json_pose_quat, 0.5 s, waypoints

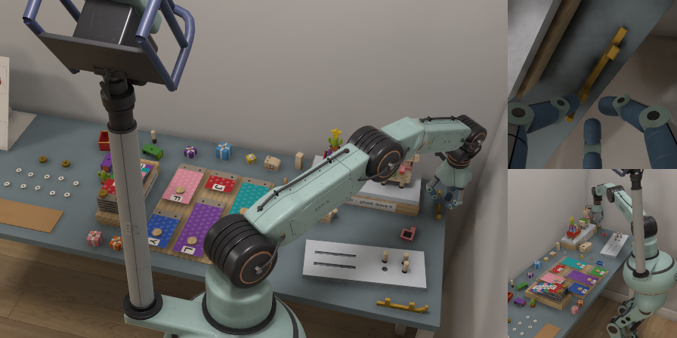R 501 -459 57, -1 1 -100, 6 -100 -1, 20, tips 0 -23 146, 14 8 147, -13 8 146. Base. Camera -798 -230 1354, 69 18 -70, 24 -97 -1
{"arm": {"position": [0.501, -0.459, 0.057], "rotation": [0.004, -1.000, -0.030, 0.005], "gripper": 0.020, "thumb": [0.000, -0.023, 0.146], "index": [0.014, 0.008, 0.147], "middle": [-0.013, 0.008, 0.146]}, "base": [0.000, 0.000, 0.000]}

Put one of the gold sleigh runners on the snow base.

{"arm": {"position": [0.500, -0.454, 0.033], "rotation": [0.000, -1.000, -0.022, 0.003], "index": [0.014, 0.007, 0.147]}}
